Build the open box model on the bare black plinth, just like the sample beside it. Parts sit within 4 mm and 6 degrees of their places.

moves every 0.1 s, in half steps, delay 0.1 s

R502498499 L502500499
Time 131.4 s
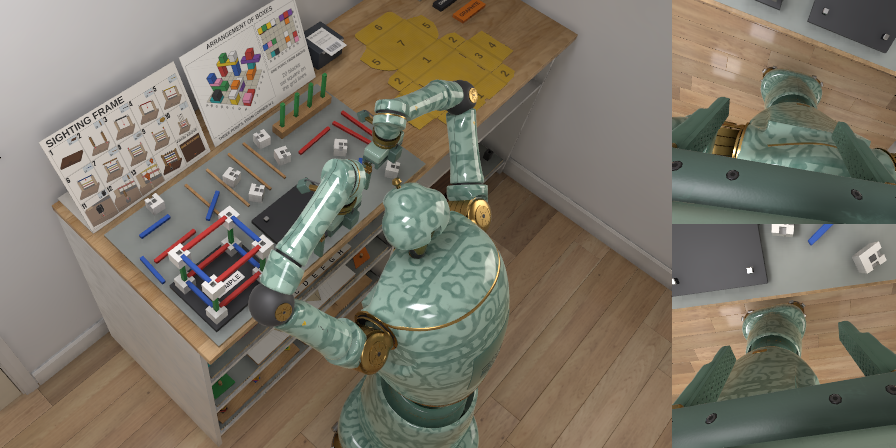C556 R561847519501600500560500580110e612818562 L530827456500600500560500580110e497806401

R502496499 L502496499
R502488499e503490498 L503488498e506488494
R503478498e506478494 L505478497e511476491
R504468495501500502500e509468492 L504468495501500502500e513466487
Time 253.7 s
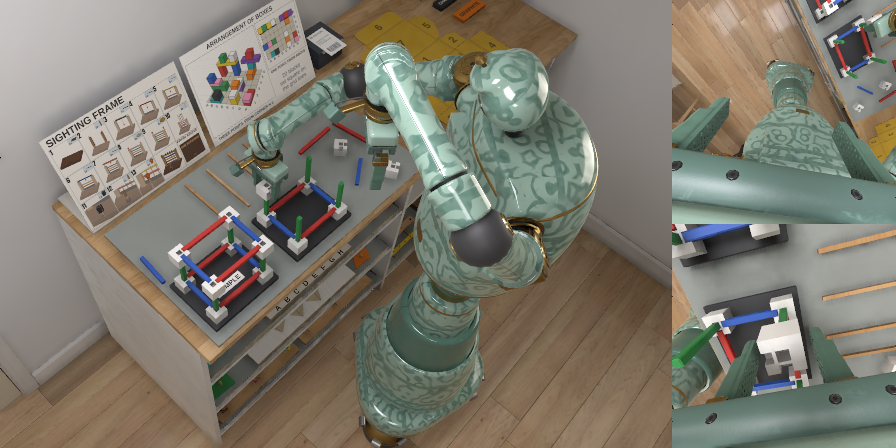C556 R489861511501600500425500566054e542805559 L539738439500600500496500600110e577711385

R502486499
R502462499
R500450507501508502500
R499452522502522503500
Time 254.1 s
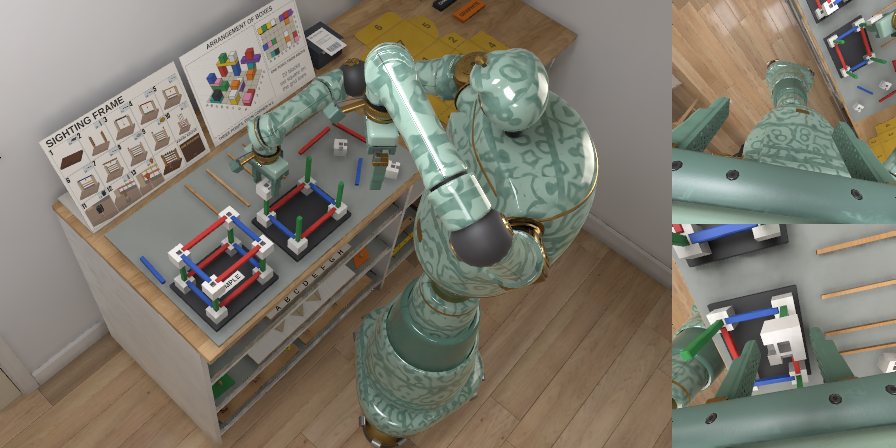C556 R489854511500600501426499568054e541801561 L539738439500600500496500600110e577711385

R500464535500532504500
R499482549499534505500
R498498555499534505500
R499506557501536506500
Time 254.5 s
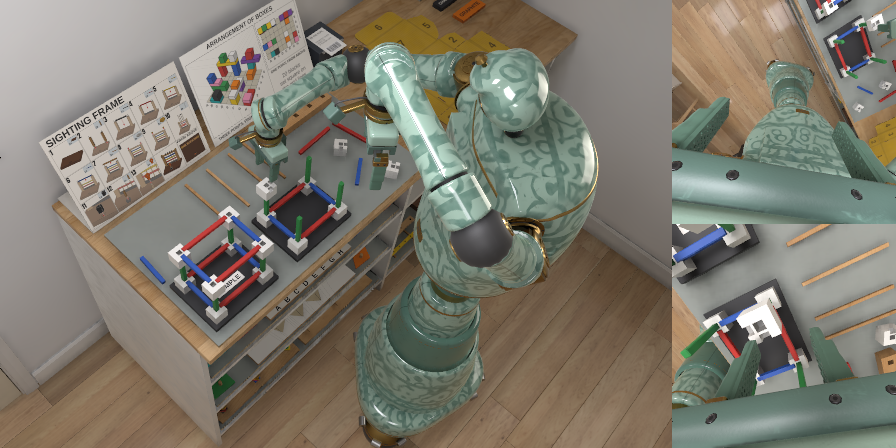C556 R488850523495600501449497586054e544798569 L539737439500600500496500600110e577711385

R499508557501536506497
R499510557501536506500
R497512558501536506500
R497514558500536504500
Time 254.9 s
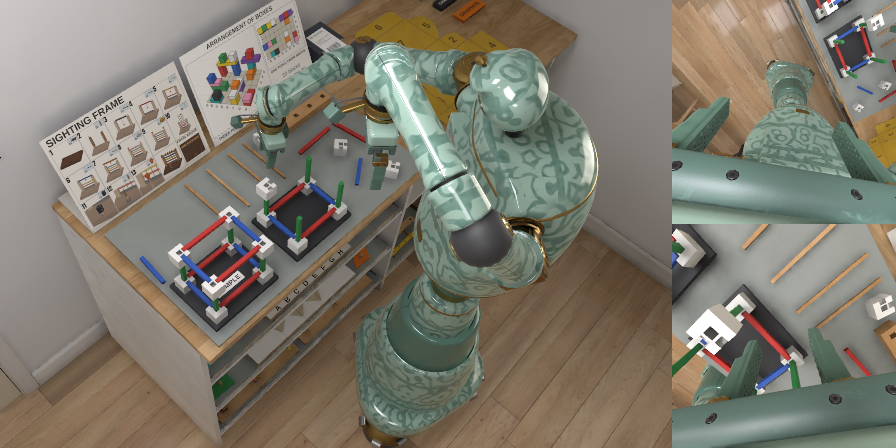C556 R488852534492600504472494596051e549798577 L539737439500600500496500600110e577711385

R499514557499536505500
R499514557500536507500
R499512557501534506500
R500512554501534506500
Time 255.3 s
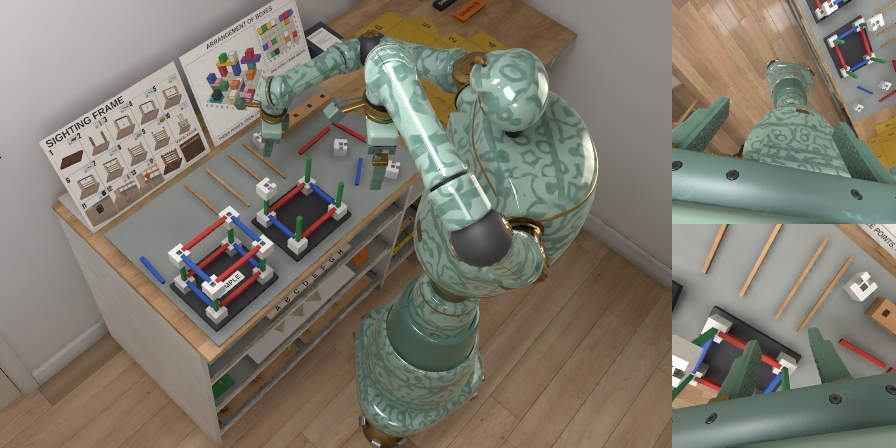C556 R488855546489599506499494600051e554798583 L539737439500600500496500600110e577711385

R498516555501536506500
R498518555500536507500
R498518555500536507500
R498520555501536506500
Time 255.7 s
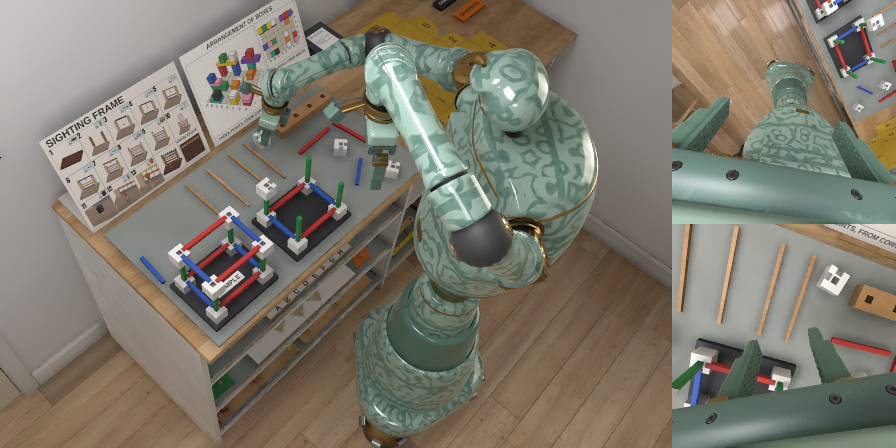C556 R487859559486598510527494596051e558799587 L539737439500600500496500600110e577711385

R499524552501534506500
R498526550501534506500
R497528549501536506500
R496532547500536507500
